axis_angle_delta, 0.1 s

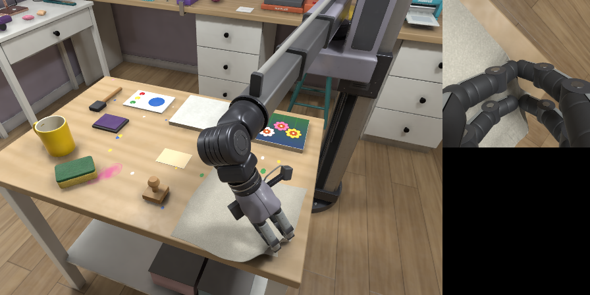R 66 962 805, -50 1 -87, -62 69 37, 0, tips 18 -3 146, 18 6 147, -18 9 146, -18 -6 146. Camera 72 1314 1340, 24 -71 -66, -94 -33 1

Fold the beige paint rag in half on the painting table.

position: 0.2 -0.1 0.2; rotation: 0.95 -0.05 -0.30 8.4; thumb: 0.0 3.0 -2.1; index: 0.0 -4.3 -3.4; middle: 0.0 -4.1 -3.0; ring: 0.0 4.0 -3.0
